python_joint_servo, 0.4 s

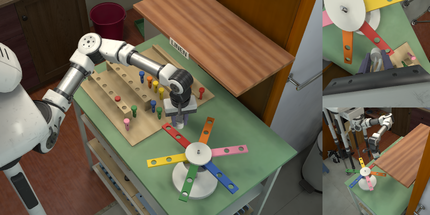R joints -28 110 83 101 71 92 -136, 692 -206 226, 3 0 -100, -88 47 -3, 30. Torso joints 633. Camera 84 -879 1411, 39 50 -77, 80 -61 1
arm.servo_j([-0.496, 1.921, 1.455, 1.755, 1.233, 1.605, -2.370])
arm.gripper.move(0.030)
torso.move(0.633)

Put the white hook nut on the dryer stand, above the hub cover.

arm.servo_j([-0.203, 1.961, 1.524, 1.542, 1.183, 1.618, -2.739])
arm.gripper.move(0.000)
torso.move(0.632)
